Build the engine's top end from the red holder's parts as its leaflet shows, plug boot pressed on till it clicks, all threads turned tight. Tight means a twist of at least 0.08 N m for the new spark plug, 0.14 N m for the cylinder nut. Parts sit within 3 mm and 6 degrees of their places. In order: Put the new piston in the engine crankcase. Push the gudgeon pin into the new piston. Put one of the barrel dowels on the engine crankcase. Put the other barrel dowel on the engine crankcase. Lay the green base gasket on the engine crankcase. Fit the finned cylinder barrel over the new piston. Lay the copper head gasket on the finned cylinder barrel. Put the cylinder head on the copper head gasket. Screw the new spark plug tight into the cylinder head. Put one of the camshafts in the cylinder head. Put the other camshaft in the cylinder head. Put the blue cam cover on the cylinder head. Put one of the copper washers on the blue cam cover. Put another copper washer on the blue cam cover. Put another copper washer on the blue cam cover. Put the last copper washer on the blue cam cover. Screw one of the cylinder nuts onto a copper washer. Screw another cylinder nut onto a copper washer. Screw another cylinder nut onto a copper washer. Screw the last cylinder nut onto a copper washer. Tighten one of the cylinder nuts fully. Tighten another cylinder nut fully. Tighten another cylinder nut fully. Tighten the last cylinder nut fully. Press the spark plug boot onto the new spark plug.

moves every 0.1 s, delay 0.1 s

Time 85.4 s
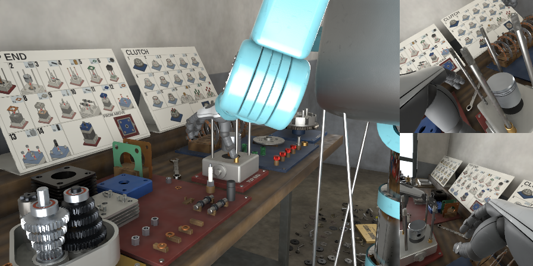C513 R531529524486586451402481495021t515529625i521565625m504565625e616490506 L502557472495595532561528426096t515520618i521392623m504393625e510507367

L473495506496522516500t500493504i500510501m500512500
L467494506496519513500t500493504i500510500m500513500
L462492503497517512500t500490503i500511500m500512500
L460489498497519513500t500488502i500512500m500512500
L461490496496522515500t500488501i500512500m500512500
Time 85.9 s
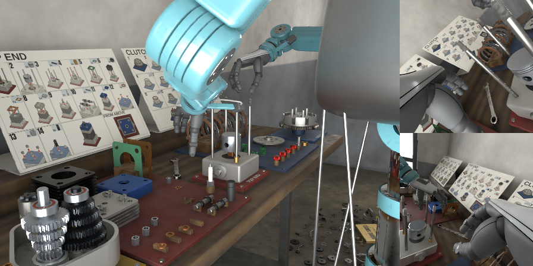C513 R531529524486586451402481495021t515529625i521565625m504565625e616490507 L484553475481593530520534408084t515510623i521411625m504412625e490492369

L464493497496523516500t500489500i500512500m500512500
L467497500496523517500t500491499i500512500m500512500
L466500502495524517500t500489500i500512500m500512500
L465500503495523517500t500488500i500512500m500512500
L464500503496522517500t500488500i500512500m500510500
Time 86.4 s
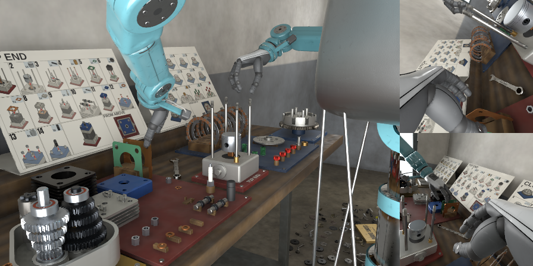C513 R531529524486586451402481495021t515529625i521565625m504565625e616490506 L464551475466588535470525408048t515493624i521429625m504431625e476473378

L469501503496520515500t500488500i500506500m500505500
L475500503496517512500t500488500i500504500m500503500
L484500502497511508500t500488500
L493500501t500488500
Lt500498499i500503499m500502499
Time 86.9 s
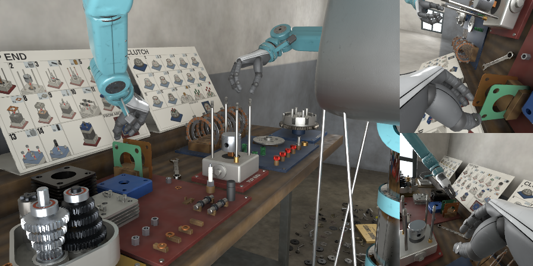C513 R531529524486586451402481495021t515529625i521565625m504565625e616490506 L450550476458581541440510420021t515475625i521438626m504439625e472466388

Lt500496498i500505498m500503499
Lt500496500i501500500m499500500
Lt500496500i500501500m500499500
Lt500494500i500502500m500501500
L501501500500501500500t499500500i500499500m500499500
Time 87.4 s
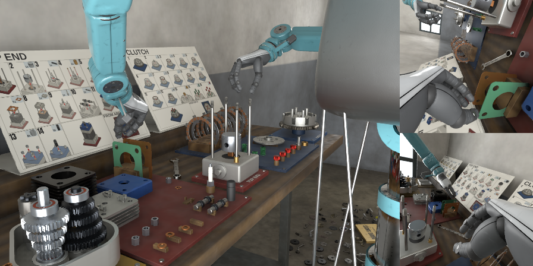C513 R531529524486586451402481495021t515529625i521565625m504565625e616490507 L450550476458581541440510420013t516468624i521441625m504440625e472466388

Lt500499500i500499500m500501500
Lt500501501i500497501m500499501
hold
hold
L499510499
L499519499
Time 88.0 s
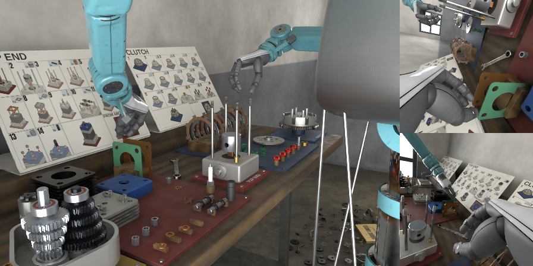C513 R531529524486586451402481495021t515529625i521565625m504565625e616490506 L450551476459581541440510421013t515467625i521439626m504439626e473467388

L499521500
L500517501
L500509500
hold
L500500500
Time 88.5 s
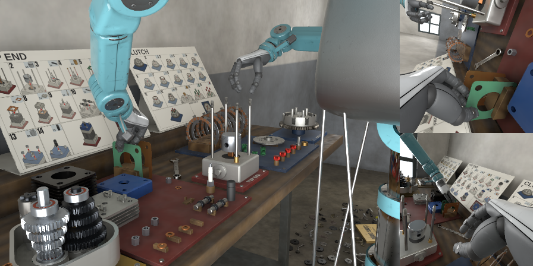C513 R531529524486586451402481495021t515529625i521565625m504565625e616490507 L450559476459581541440510421013t515467625i521439626m504439626e475473391

hold
Lt500496500i500504500m500504500
Lt500494500i500506500m500506500
Lt500494500i500506500
Lt500494500i500506500m500506500
Lt500495500i500506500m500505500
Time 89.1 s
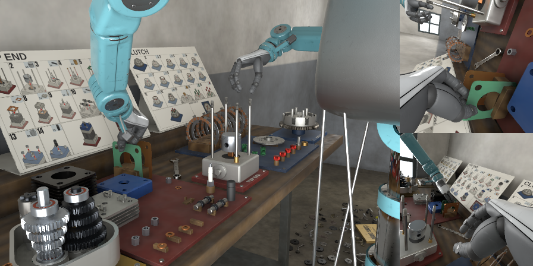C513 R531529524486586451402481495021t515529625i521565625m504565625e616490507 L450559476459581541440510421001t515461625i521445626m504445626e475473391

Lt500493498i500506498m500503499
Lt503475489i498517492m501508495
Lt506459474i497527484m501514491
Lt508453466i498532479m501517489
L500498500t508455467
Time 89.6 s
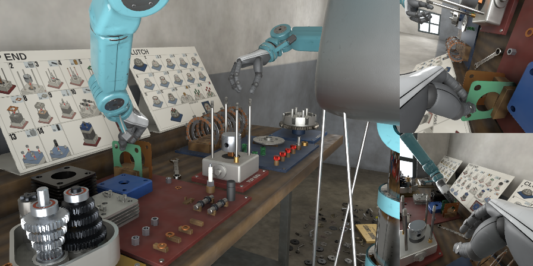C513 R531529524486586451402481495021t515529625i521565625m504565625e616490506 L450559476459581541440509421000t515457624i520448625m505448625e475473391

L500488500t508455468i498533479m500518489
L500475500
L500462500499503504500
L502455500498507509500
L511454500496512517500
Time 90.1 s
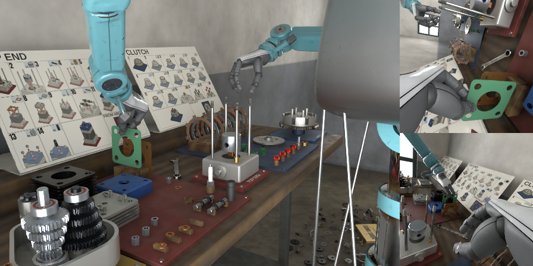C513 R531529524486586451402481495021t515529625i521565625m504565625e616490507 L450544476456579542435504424000t516457624i521448625m505448625e471460387

L521458500495517523500
L534468500495519526500
L545478500495519526500
L551485500495518525500e501468523
L552489500494517524500e502480524
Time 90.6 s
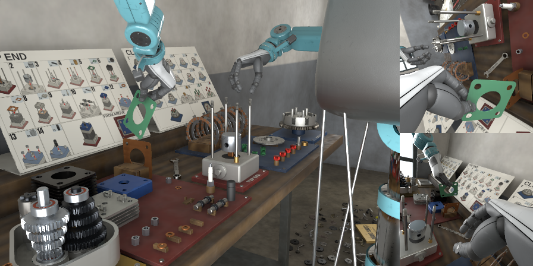C513 R531529524486586451402481495021t515529625i521565625m504565625e616490507 L469527477439558554421465449000t516457624i521448625m505448625e469438391

L553491499494517524500e502491525
L553491499495517524500e503497526
L552490499495518524500e505503529
L552489500495518524500e508509534
L552490500495517524500e509514537
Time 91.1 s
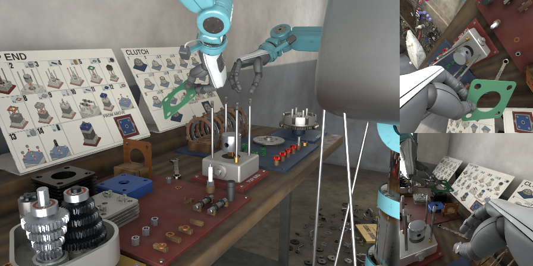C513 R531529524486586451402481495021t515529625i521565625m504565625e616490507 L498521477438536570434427479000t516457624i521448625m505448625e471437406

L551491500495517524500e514521541
L550493500495518525500e518526543
L546498500495518526500e522533541
L536511500495518526500e523542531
L524524500496518525500e520545518
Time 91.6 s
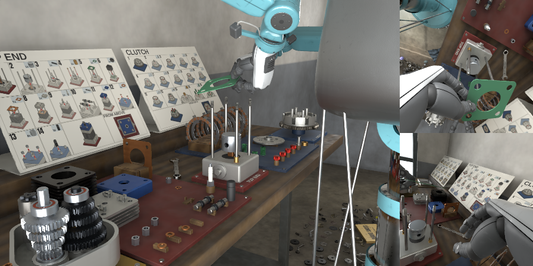C513 R531529524486586451402481495021t515529625i521565625m504565625e615490506 L523519478452518586472404504000t516457624i521448625m505448625e481453427

L511529499497515520500e514539506
L503526499497510514500e508528499
L500515499498505507500e503515497
L500505500
hold
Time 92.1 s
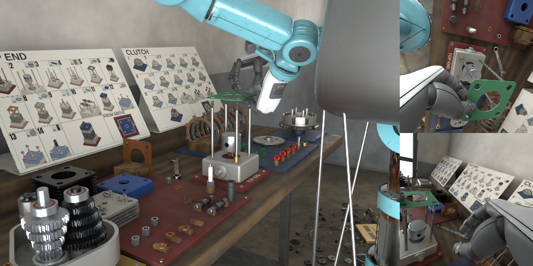C513 R531529524486586451402481495021t515529625i521565625m504565625e616490507 L527530478464512592495401511000t516457624i521448625m505448625e485466428

L499500500500500500500
L499500500t506456469
L499502501498500501500
L499503502496499502500e501504499
L499504501
L499506500e500509493
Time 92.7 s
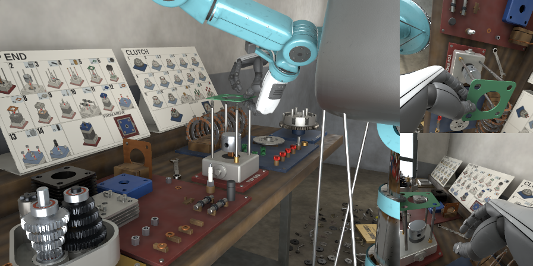C513 R531529524486586451402481495021t515529625i521565625m504565625e616490507 L526531478463515592497401515000t516457624i521448625m505448625e486467428

L500506500e500508494
L500505500
hold
L500501500
hold
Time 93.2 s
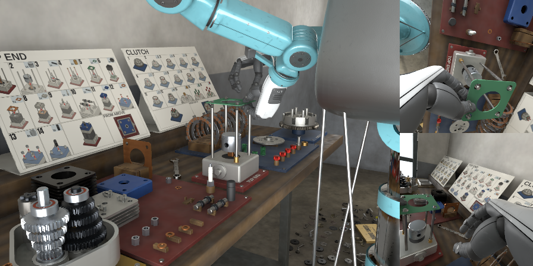C513 R531529524486586451402481495021t515529625i521565625m504565625e615490506 L526533478463515592497401515000t516457624i521448625m505448625e486469426

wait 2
L500509500
L500518500e503516493
L501526500e504523489
L500529499
L500531499e508520492
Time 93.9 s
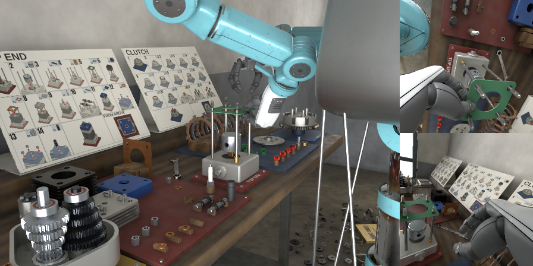C513 R531529524486586451402481495021t515529625i521565625m504565625e616490507 L526542478462515591497401515000t516457624i521448625m505448625e488477423

L500531500e508523488
L500531500e509522489
L500530499
L500526500
L500520500
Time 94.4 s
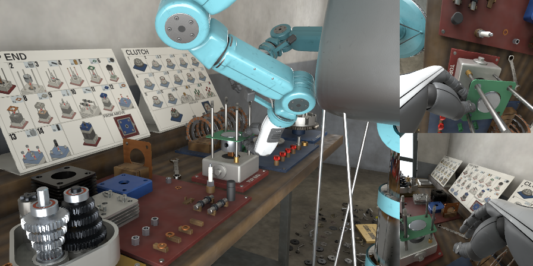C513 R531529524486586451402481495021t515529625i521565625m504565625e616490507 L526558478462514592497401514000t516457624i521449625m505448625e493487419

L500512499
hold
hold
hold
Lt503475488i499517492m500509495
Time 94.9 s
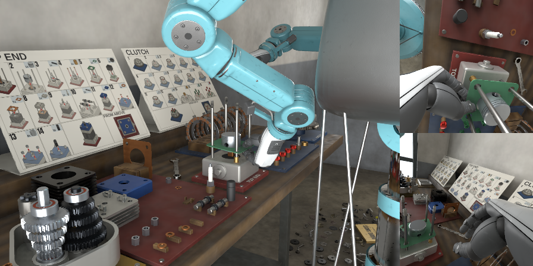C513 R531529524486586451402481495021t515529625i521565625m504565625e616490507 L526562478463515592497401515000t515457624i521449625m505448625e494488419

L501499499t499500500i500501500m500501500
L506497493t500501500i501499500m500499500
L513497486t500501500i501499500m500498500e503508492
L518497480t500501499i500499499m500497499e505514486
L518497479t500502499i500498499m500497500e506513487
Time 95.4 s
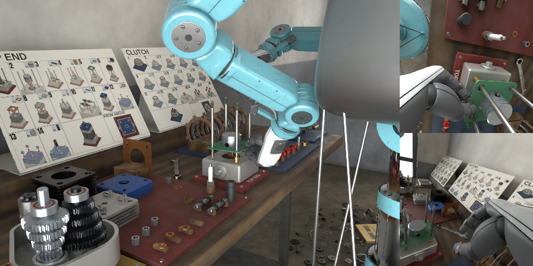C513 R531529524486586451402481495021t515529625i521565625m504565625e616490507 L530561474463515592497401515000t515460624i521446626m504447625e495492416

L511498487t500507500i500493500m500493500
hold
Lm500496500
L500500500
L500499500500498499500t500503500i501497500m500497500
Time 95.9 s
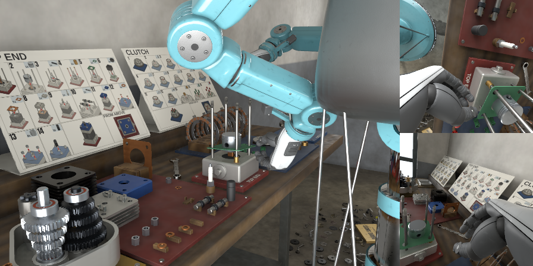C513 R531529524486586451402481495021t515529625i521565625m504565625e615490506 L534560469463515592497401515012t515466624i520440626m504440625e496493414

L498491503499490490500t500508501i501492500m500492500
L496483507498481481500t500514501i500487500m500487500
L494478510498476477500t500517500i500483500m500484500
L493477510498475477500t500518500i500482500m500482500
L493477510498476477500t500514500i500486500m500486500
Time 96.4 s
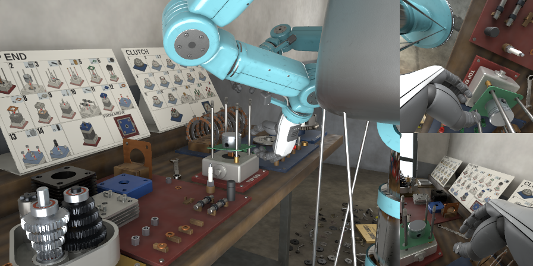C513 R531529524486586451402481495021t515529625i521565625m504565625e615490506 L532554472444530577466407512042t515481625i521424626m504425625e492490412

L493477509499476476500t500509500
L492478509499475476500
L491478510498475477500
L491478510498476477500
L490478510498476477500
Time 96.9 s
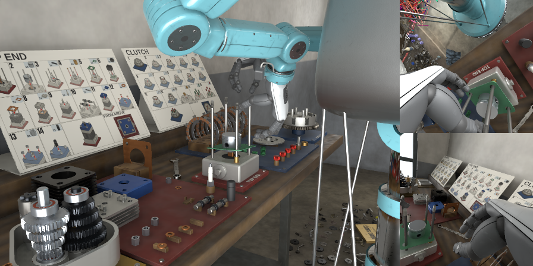C513 R531529524486586451402481495021t515529625i521565625m504565625e616490506 L527542476435560547429431490063t514491625i521414626m504414625e487486409

L488478509498475476500e489488493
L489478509498475476500
L490479509498476476500
L488480510498476477500m499504500
L486483509498475477500m499507500
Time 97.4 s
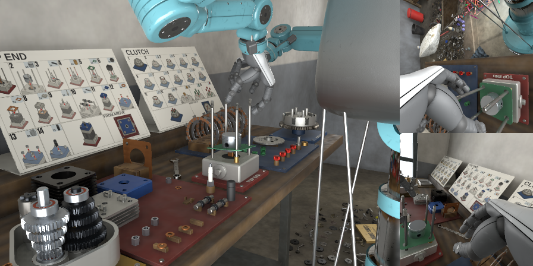C513 R531529524486586451402481495021t515529625i521565625m504565625e616490506 L523531479454587517417466455067t515493625i521414626m505408625e482481405

L487486507498475477500m500507500
L487486509499474478500i497503500m500502500
L485490511500474479500i496505500m500499500
L491509506499480481500i498503500
L495525502499486487500i500501500
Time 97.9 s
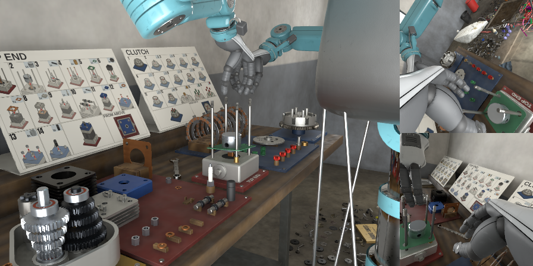C513 R531529524486586451402481495021t515529625i521565625m504565625e615490506 L518526483491600501438495422064t515493625i521414626m504414625e481482397

L498540500499493493500
L500549500500498498500
L501550500
L500545499
L500536499
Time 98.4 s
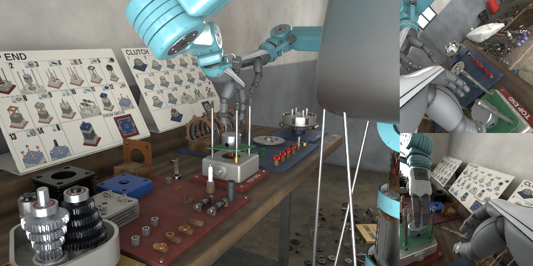C513 R531529524486586451402481495021t515529625i521565625m504565625e615490506 L518548483501600499445500417064t515493625i521414626m504414625e487491395

L500526500
L500514500
L500505500
hold
hold
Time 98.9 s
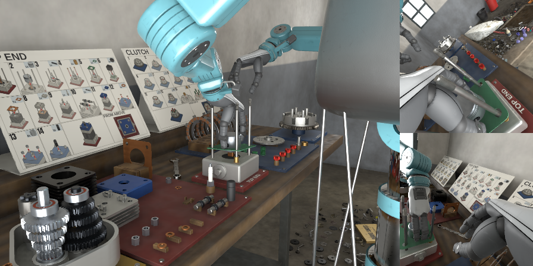C513 R531529524486586451402481495021t515529625i521565625m504565625e615490506 L518558483500600500445500417064t515493625i521414626m504414625e489493396

L500500500
L500502500
L500505500
L500506500
L500506500
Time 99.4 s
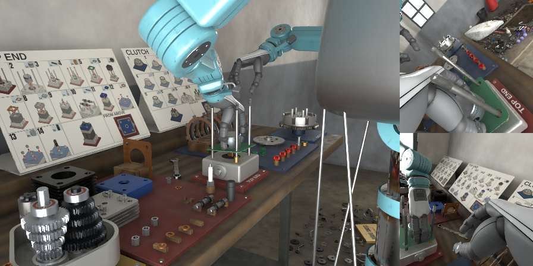C513 R531529524486586451402481495021t515529625i521565625m504565625e615490506 L518559483500600500445500417065t515494624i521415626m504414625e490494396

L500508499t500499500i500499500
L500509499
L500510499t500498500
L500510499
L500509499t500497500i500499500
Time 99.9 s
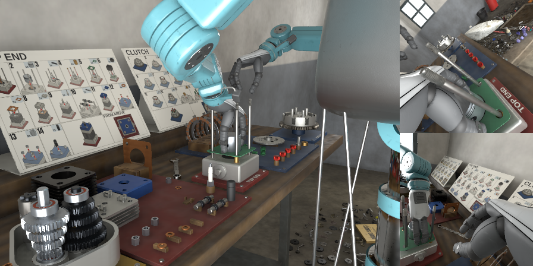C513 R531529524486586451402481495021t515529625i521565625m504565625e615490506 L518562483500600500445500417065t515494624i521414626m504414625e491495397

L500508499t500498500
L500506501
L500505500t500501500
hold
hold
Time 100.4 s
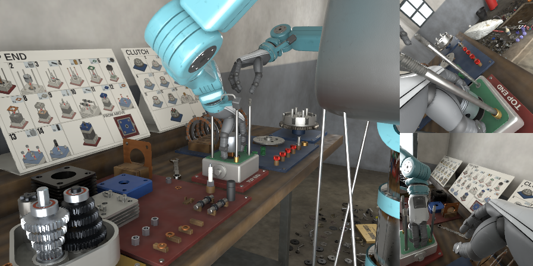C513 R531529524486586451402481495021t515529625i521565625m504565625e615490506 L518565483500600500445500417064t515493624i521413626m504413625e492495397

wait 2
L500488500t500503500i500497500m500497500
L500475500t500509500i500492500m500492500
L499463500t500514500i500487500m500486500
L499456500t500517499i500485499m500483500
L500452500t500517496i500483496m500482497
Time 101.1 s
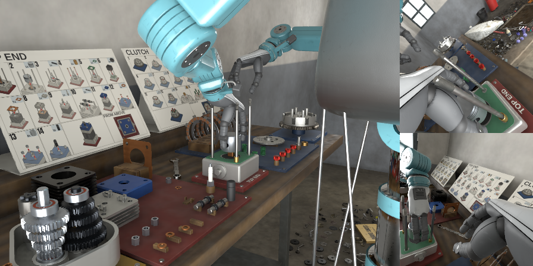C513 R531529524486586451402481495021t515529625i521565625m504565625e615490506 L518553483500600500445500417086t515503625i521403626m504403626e487491395

L499449500t500516493i500485493m500484494
L495450498i500491495e484479499
L490454495500499500500i500493496
L483470492500493500500t501502498i500495496
L477488489500486499500t502501499i500495496
